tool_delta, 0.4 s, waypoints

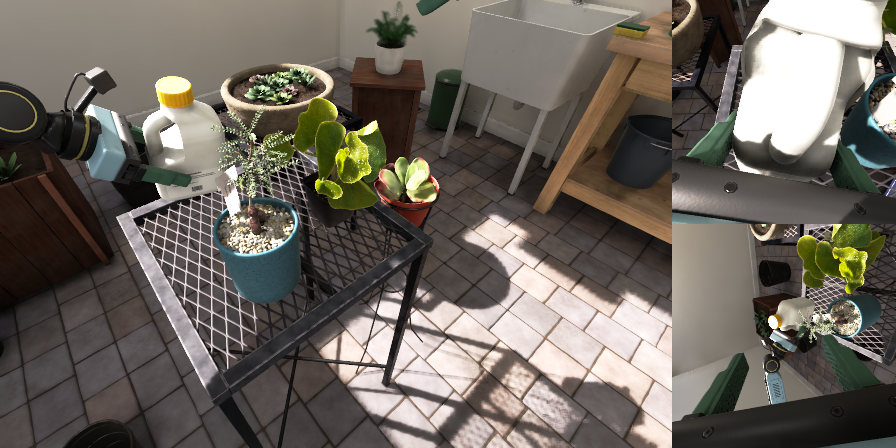R 52 18 309, -59 58 56, 51 81 -29, 79. L -273 321 478, 58 64 50, 50 20 -84, 82. Camera 502, 0 70 71, 100 0 0

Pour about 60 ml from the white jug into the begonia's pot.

R490482541486499531500 L570508485503492528490
